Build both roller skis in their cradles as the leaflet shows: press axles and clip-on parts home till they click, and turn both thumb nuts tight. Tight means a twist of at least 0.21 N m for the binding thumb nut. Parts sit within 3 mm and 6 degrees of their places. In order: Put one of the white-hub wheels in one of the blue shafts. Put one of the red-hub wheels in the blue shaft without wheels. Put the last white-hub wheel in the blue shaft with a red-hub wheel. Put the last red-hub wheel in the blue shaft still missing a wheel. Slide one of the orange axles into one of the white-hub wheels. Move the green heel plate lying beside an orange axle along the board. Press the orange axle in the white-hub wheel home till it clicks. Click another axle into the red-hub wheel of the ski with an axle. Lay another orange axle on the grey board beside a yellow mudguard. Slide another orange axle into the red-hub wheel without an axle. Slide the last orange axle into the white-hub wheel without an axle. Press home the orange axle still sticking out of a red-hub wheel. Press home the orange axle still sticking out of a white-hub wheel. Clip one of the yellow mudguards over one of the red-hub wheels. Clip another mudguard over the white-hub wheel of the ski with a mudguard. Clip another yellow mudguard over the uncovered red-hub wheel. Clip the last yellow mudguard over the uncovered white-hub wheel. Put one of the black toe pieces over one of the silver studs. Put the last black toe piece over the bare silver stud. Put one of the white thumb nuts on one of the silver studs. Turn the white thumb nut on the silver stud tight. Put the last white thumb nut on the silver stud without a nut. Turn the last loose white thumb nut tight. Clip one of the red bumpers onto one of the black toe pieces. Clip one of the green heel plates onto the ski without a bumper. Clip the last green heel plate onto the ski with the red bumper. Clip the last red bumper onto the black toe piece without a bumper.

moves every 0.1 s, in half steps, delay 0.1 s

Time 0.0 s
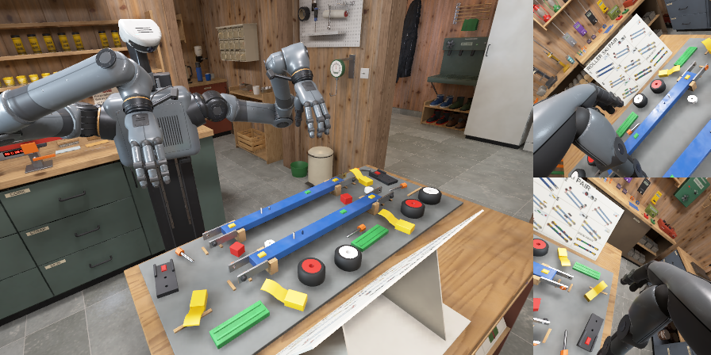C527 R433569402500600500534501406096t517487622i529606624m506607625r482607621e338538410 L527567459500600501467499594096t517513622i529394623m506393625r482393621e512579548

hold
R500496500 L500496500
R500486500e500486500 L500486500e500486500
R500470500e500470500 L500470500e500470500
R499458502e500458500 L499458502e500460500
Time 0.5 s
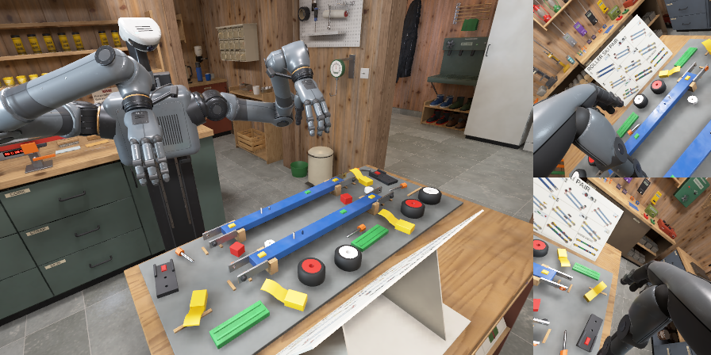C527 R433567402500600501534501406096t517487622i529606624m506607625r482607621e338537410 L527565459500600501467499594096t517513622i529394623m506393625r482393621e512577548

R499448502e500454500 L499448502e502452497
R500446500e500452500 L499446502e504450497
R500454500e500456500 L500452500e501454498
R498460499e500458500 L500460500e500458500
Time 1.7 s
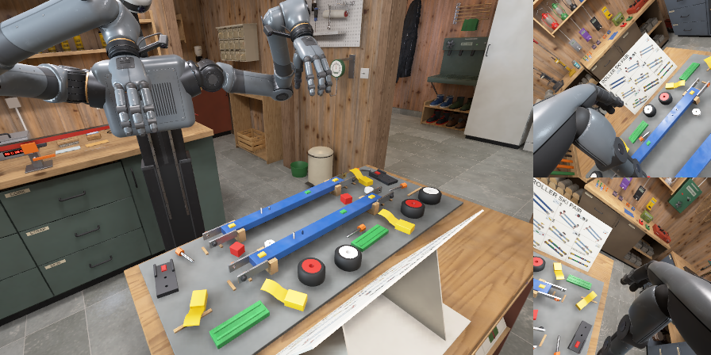C527 R433539402500600501534501406096t517487622i529606624m506607625r482607621e338509410 L527536459500600501467499594096t517513622i529394623m506393625r482393621e512550547

L500490500
hold
hold
hold
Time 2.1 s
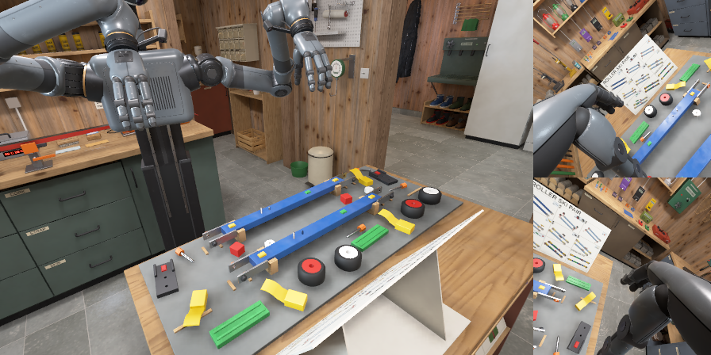C527 R433537402500600500534501406096t517487622i529606623m506607625r482607621e338505410 L527535459500600501467499594096t517513622i529394623m506393625r482393621e511546548

hold
R498498499 B500500499
B500500493
B500500480
R498500499 B500500464
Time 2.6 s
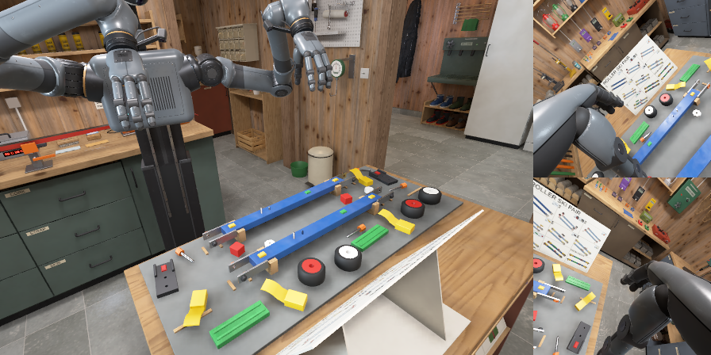C527 R432536402500600500534501406096t517487622i529606623m506607625r482607621e337505410 L527534458500600501467499594096t517513622i529394623m506393625r482393621e512546547

L496498495 B500500450
R493500496 B500500440
B500500432
L497498498 B500500427
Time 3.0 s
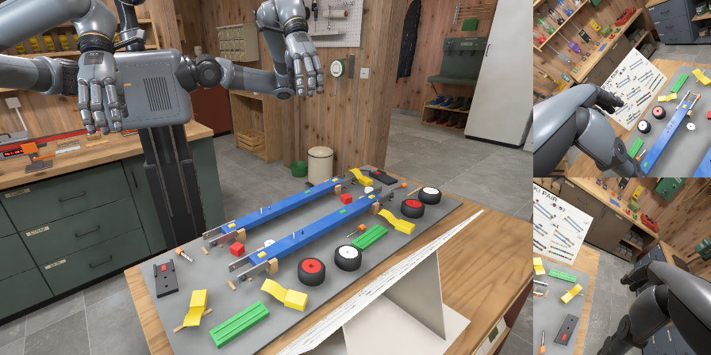C527 R416536397499600501521501402096t517487622i529606623m506607625r482607621e323505418 L517534440500600501480499598096t517513622i529394623m506393625r482393621e514546530

B500500424
B500500425
B500500429
L499500502 B500500435
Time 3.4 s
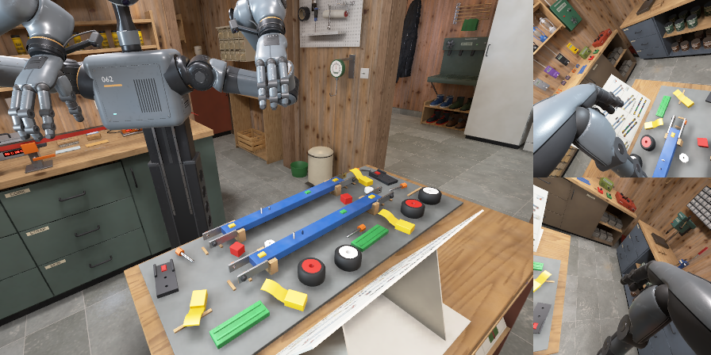C527 R389536394500600501499501400096t517487622i529606623m506607625r482607621e302505435 L497534414500600501502499600096t517513622i529394623m506393625r482393621e514546503

B500500445
B500500457
L503500502 B500500471
L505500503 B500500485
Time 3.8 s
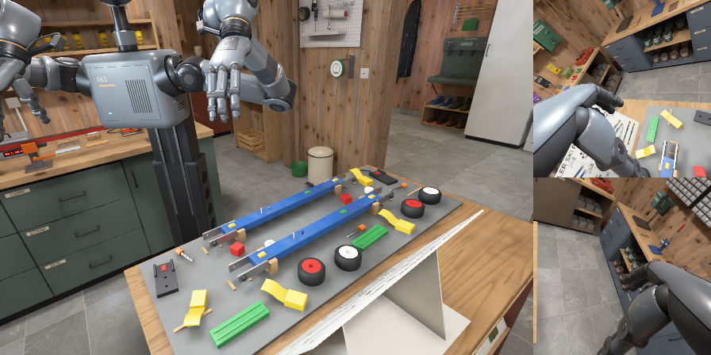C527 R367536395500600501482501402096t517487622i529606623m506607625r482607621e289505450 L476534397500600501519499598096t517513622i529394623m506393625r482393621e509546482

R506500501 L507500504 B496500496
B487500501
B474500502
R501494510 L501496510 B461500501
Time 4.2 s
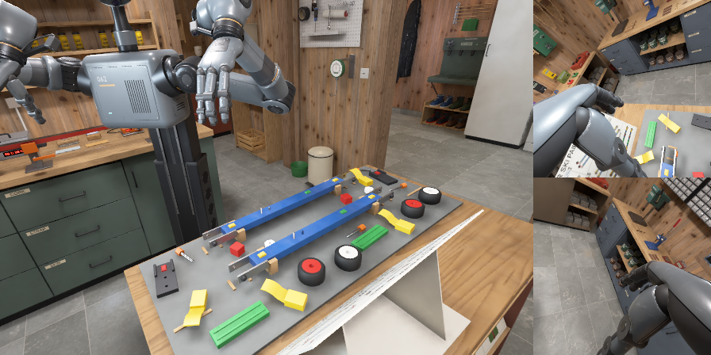C527 R364537397500600501480501402096t517487622i529606623m506607625r482607621e288505455 L474535396500600501521499598096t517513622i529394623m506393625r482393621e508546481

B450500501
B443500501
B438500501
B436500501
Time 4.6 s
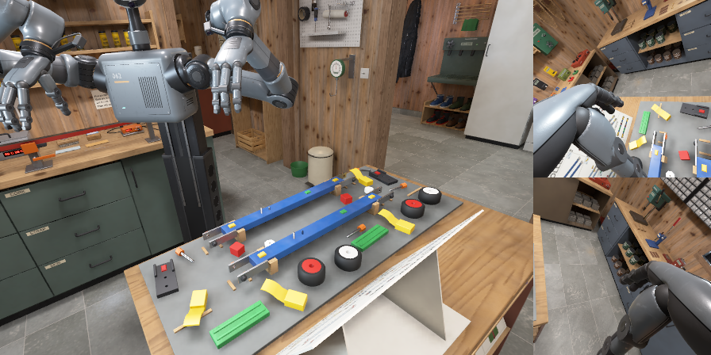C527 R369536418500600501480501402096t517487622i529606623m506607625r482607621e292505474 L479534417500600501521499598096t517513622i529394623m506393625r482393621e513546500

B437500501
B441500501
B448500501
B457500501
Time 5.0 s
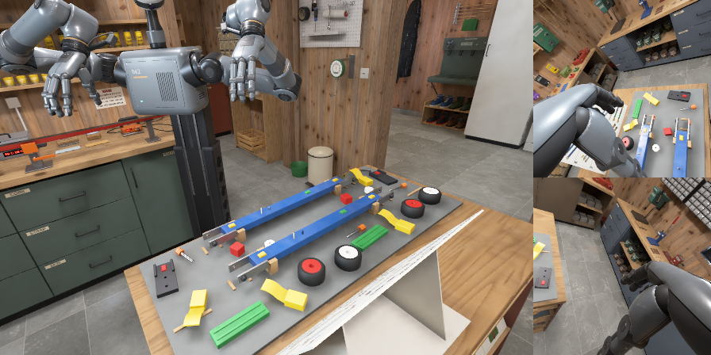C527 R375536444500600501480500402096t517487622i529606623m506607625r482607621e298505500 L485534443500600501521499598096t517513622i529394623m506393625r482393621e518546527

B469500500
B482500500
B493500501
B499500508
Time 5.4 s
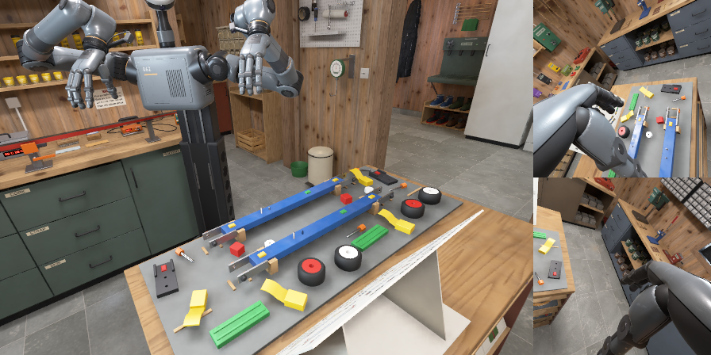C527 R378536459500600500480500402096t517487622i529606623m506607625r482607621e301505514 L488534459500600500521500598096t517513622i529394623m506393625r482393621e521546541

B501500519
R502500501 L502500501 B501500532
B500500543
R508496507 L507498508 B500500552
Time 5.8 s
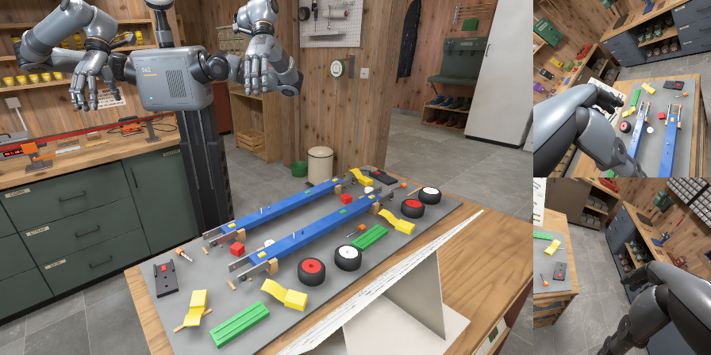C527 R383537456500600501485501401096t517487622i529606623m506607625r482607621e304505509 L493534461500600501516499599096t517513622i529394623m506393625r482393621e523546547

B500500560
B500500566
R499502497 B500500572
L500500500 B500500577
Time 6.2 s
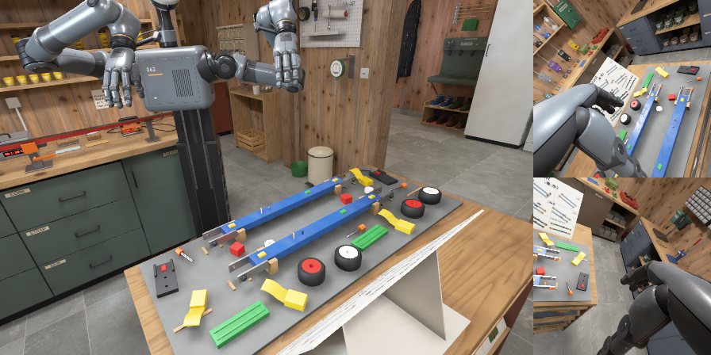C527 R406536456500600501502501400096t517487622i529606623m506607625r482607621e318505494 L513534480500600501499499600096t517513622i529394623m506393625r482393621e527546569

B500500580
L502500505 B500500581
B500500580
B500500578
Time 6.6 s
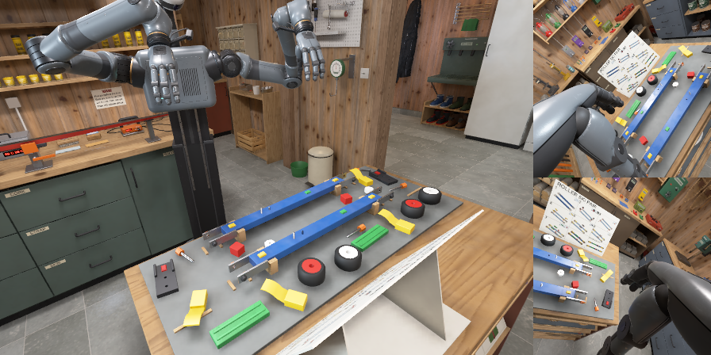C527 R435536460500600501525501403096t517487622i529606623m506607625r482607621e341505477 L534534508500600501476499597096t517513622i529394623m506393625r482393621e527546598

R498500499 B500500574
B500500568
L498498499 B500500561
B500500553
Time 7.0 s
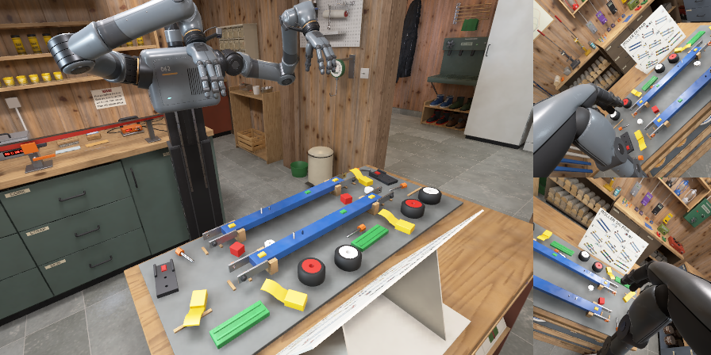C527 R461536471499600501546501411096t517487622i529606623m506607625r482607621e365505466 L547534539500600501455499589096t517513622i529394623m506393625r482393621e520546625

B500500544
R497500498 L497500496 B500500533
B500500522
R496500495 B500500510
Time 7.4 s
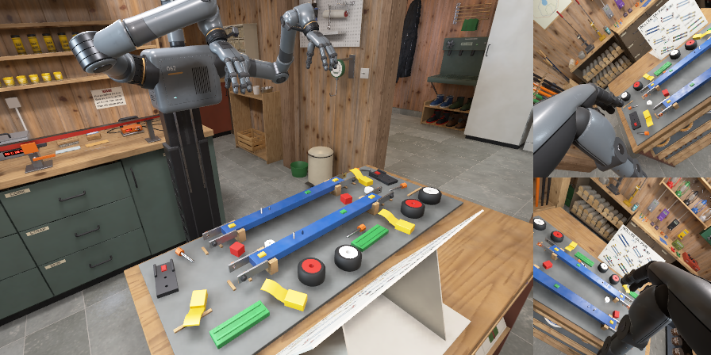C527 R476536480499600500558501418096t517487622i529606623m506607625r482607621e382505462 L551534559499600500443499582096t517513622i529394623m506393625r482393621e513546641

L497498496 B504500502
B512500499
B523500499
L507504492 B535500500
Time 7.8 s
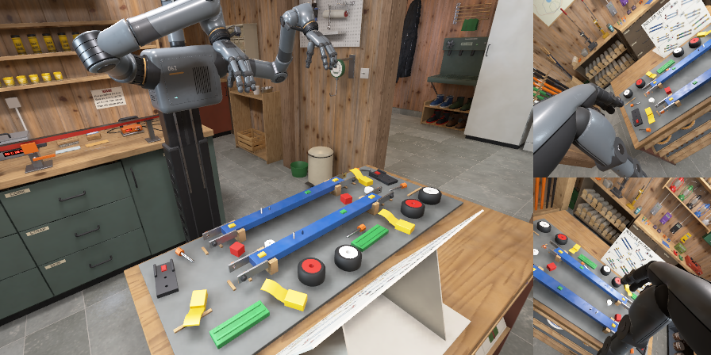C527 R478536480500600500559500419096t517487622i529606623m506607625r482607621e385505460 L552534561500600500442500581096t517513622i529394623m506393625r482393621e513546641

B545500500
B552500501
B558500501
B563500501
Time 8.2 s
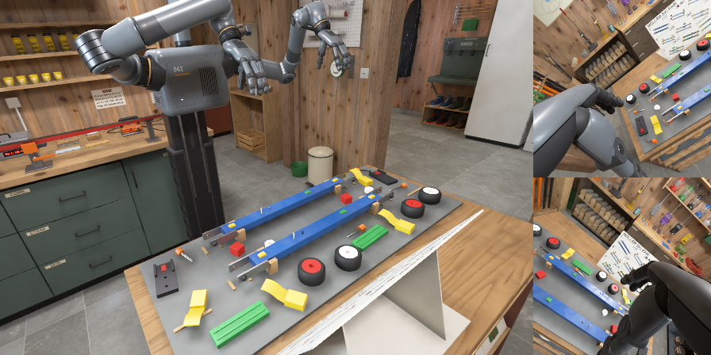C527 R489536465500600500559500419096t517487622i529606623m506607625r482607621e395505446 L563534546500600500442499581096t517513622i529394623m506393625r482393621e524546627

B565500501
B565500501
B563500501
B559500501
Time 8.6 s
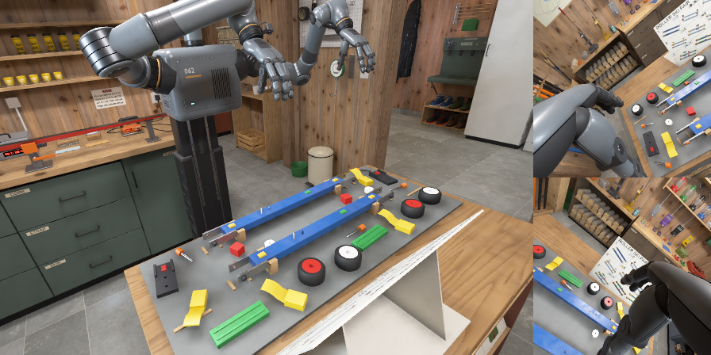C527 R505536443500600500559501419096t517487622i529606623m506607625r482607621e411505423 L579534524500600501441499581096t517513622i529394623m506393625r482393621e540546605

B552500501
B545500501
B535500500
B525500500
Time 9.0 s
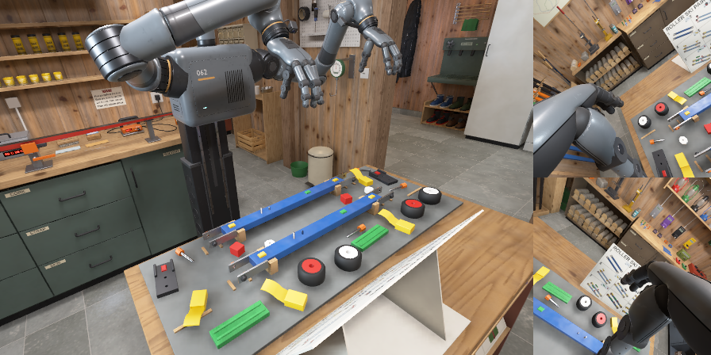C527 R519537424499600501560501420096t517487622i529606623m506607625r482607621e425505405 L593535505499600501441499581096t517513622i529394623m506393625r482393621e553546586

B513500500
hold
hold
hold
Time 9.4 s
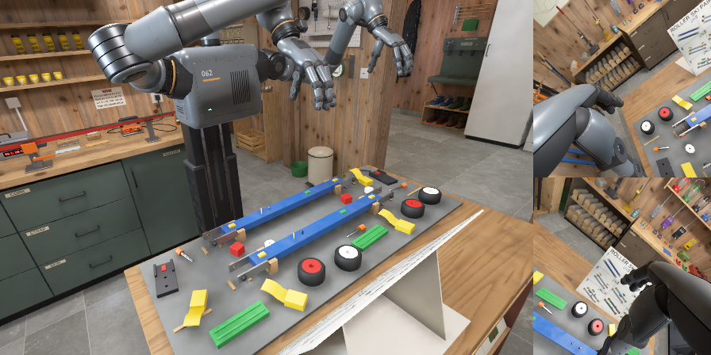C527 R524537418499600501560501420096t517487622i529606623m506607625r482607621e429505399 L598535499499600501441499581096t517513622i529394623m506393625r482393621e557546581

hold
hold
hold
hold
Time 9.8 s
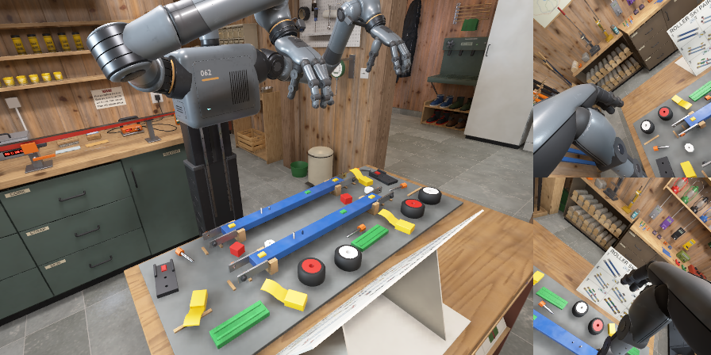C527 R523536419500600500560501420096t517487622i529606623m506607625r482607621e429505399 L597534500500600500441499581096t517513622i529394623m506393625r482393621e557546581

hold
hold
R499500502
R500504504505500498500
